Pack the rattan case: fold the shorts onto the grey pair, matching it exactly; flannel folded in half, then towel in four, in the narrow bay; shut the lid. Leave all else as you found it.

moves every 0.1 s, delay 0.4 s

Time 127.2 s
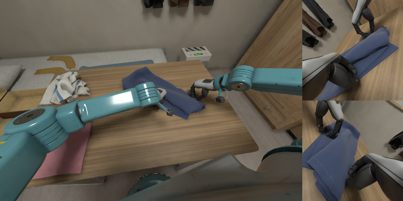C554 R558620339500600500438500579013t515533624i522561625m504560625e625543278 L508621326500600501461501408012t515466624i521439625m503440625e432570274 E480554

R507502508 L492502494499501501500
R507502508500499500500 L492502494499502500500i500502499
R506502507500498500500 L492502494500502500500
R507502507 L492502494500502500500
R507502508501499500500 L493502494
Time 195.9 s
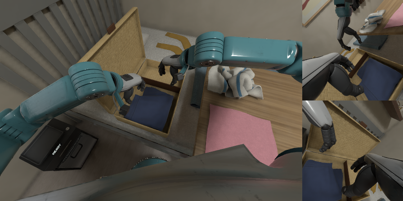C560 R516597331496600498447499585058t515510624i521583625m504583626e604550299 L482598310501600506448505414057t515490624i521417625m504417626e403578267 E488560

R497496495499505501500 L485495500498483498500
R497496495500505501500 L485495500498484498500
R497496496500506500500 L484496499498484499500
R497497496499506500500 L483497499498484499500
R497498496499505501500 L483497500499484498500
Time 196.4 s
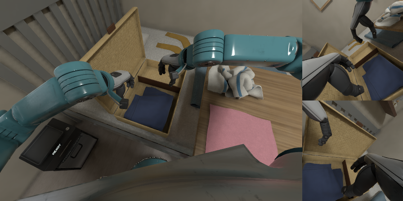C560 R515594328494600498456499590058t515510624i521583625m504583626e602549300 L474595310504600504477505403057t515490624i521417625m504417626e402578266 E488560

R497498496500505501500 L484498499499484498500e494494500
R498499496500505500500 L485499499499485498500e491488502
R498499497500505500500 L486499499499487499500e491487503
R499500498499503501500 L489500499499490499500e493489502
R499500499499502501500 L493500500499493499500e495492501
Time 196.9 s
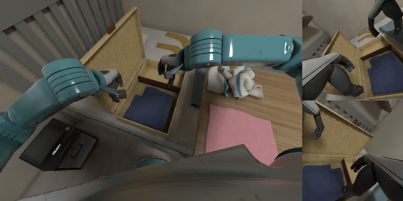C560 R513593326493600498465500594058t515510624i521583625m504583626e599549302 L466593309506600502506502400057t515490624i521417625m504417626e402579265 E488560

Le498495501
L499500500
hold
hold
hold
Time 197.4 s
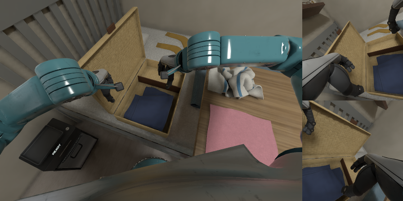C560 R513592324491600497472500596058t515510624i521583625m504583626e597549304 L460592309509600503527500404057t515490624i521417625m504417626e397573266 E488560

B498498493
B494494482
B489489469
B484484457
B480481447
B477479438
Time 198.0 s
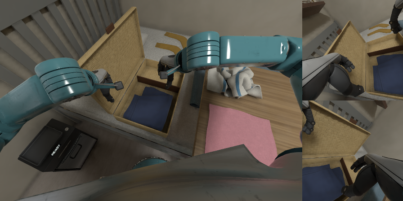C561 R513592324492600497472500596058t515510624i521583625m504583626e597549304 L460592309509600502528500404057t515490624i521417625m504417626e397573265 E488560

B475477431
B473475427
B473474425
B473475425
B473476428
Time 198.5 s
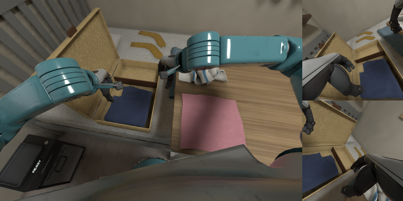C560 R512592324491600497472500596058t515510624i521583625m504583626e593549307 L460592309509600502528500404057t515490624i521417625m504417626e394573264 E488560

B475477433
B478479439
B481483448
R499500500 B485486458
B490490470
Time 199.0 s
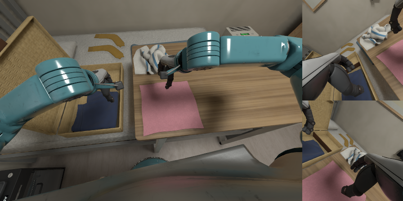C560 R512592324491600497472500596058t515510624i521583625m504583626e593549307 L460592309509600502528500404057t515490624i521417625m504417626e394573264 E488560

B494494483
hold
hold
hold
hold
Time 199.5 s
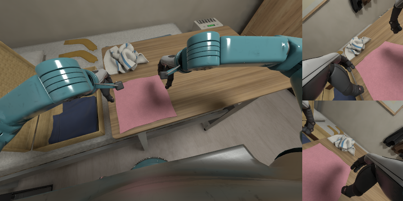C560 R512592324491600497472500596058t515510624i521583625m504583626e596549305 L459592309508600502528500404057t515490624i521417625m504417626e396573265 E488560

hold
hold
hold
E509497
E523493
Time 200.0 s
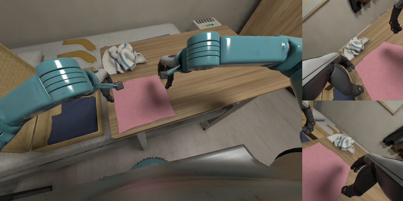C560 R512592324491600497472500596058t515510624i521583625m504583626e597549304 L460592309509600502528500404057t515490624i521417625m504417626e397573266 E488560

E531491
E525493
hold
hold
hold
hold
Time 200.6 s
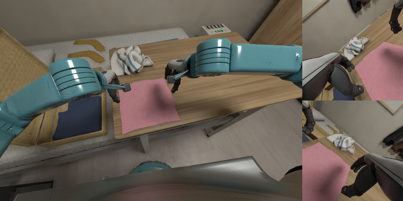C559 R521593322491600498481500598058t515510624i521583625m504583626e603550294 L467593312509600502519500402057t515490624i521417625m504417626e401573274 E493558

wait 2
R498503500 L502503501
R497506501 L504506501e501497502
R495510502500499500500 L507510502500499500500e501494504
R493513502501499500500 L509513502501499500500e503498504
R492518502501499500500 L510517502501499500500e507505501
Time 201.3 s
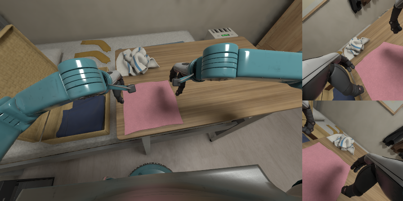C558 R524593321491600499484500599058t515510624i521583625m504583626e605550291 L469593313509600501516500401057t515490624i521417625m504417626e402573277 E495558

R492521502501499500500 L510519503501499500500
R493521502501499500500 L509521502501498500500
R494522501501498500500 L507522501
R496523501 L505523501501499500500
R498523500501499501500 L503523501501499500500
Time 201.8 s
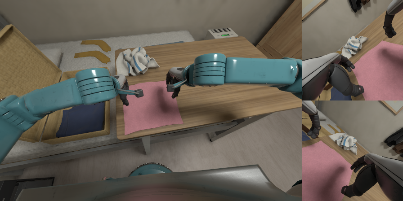C558 R520600322491600499483499598058t515510624i521583625m504583626e603554292 L473600314508600502517501402057t515490624i521417625m504417626e404573278 E495558

R499521500 L501521500
R500518500501500500500 L500518500
R500513500 L500514500
R499510499 L500509500
R500505500 L500504500
